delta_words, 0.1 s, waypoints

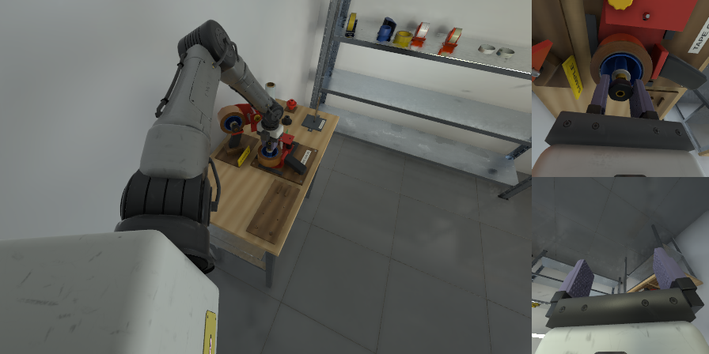R 447 366 -206, 6 99 10, -97 8 -23, 94. L 16 676 660, 0 100 0, 85 0 -52, 34. Base. Head 86 54. Camera 788, 0 81 58, 100 0 0

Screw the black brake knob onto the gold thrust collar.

R right 0 L away 1 tipaway 0 close 33 B500500500 E497500
